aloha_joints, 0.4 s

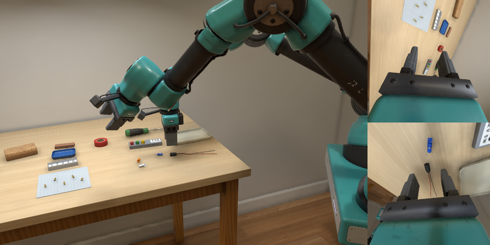R joints -9 57 74 155 -55 -2, 700 -40 68, -1 -1 -100, 45 -89 0, 50. L joints -3 37 101 -98 10 145, 793 203 222, 68 -11 -72, 58 -52 63, 46. Camera 299 997 535, 30 -89 -34, -95 -31 -3
[-0.044, 0.652, 1.759, -1.706, 0.176, 2.525, 0.49, -0.163, 0.994, 1.295, 2.713, -0.965, -0.039, 0.54]

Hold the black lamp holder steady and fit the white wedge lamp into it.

[-0.044, 0.652, 1.759, -1.705, 0.175, 2.525, 0.49, -0.153, 1.002, 1.335, 2.697, -0.920, -0.022, 0.32]
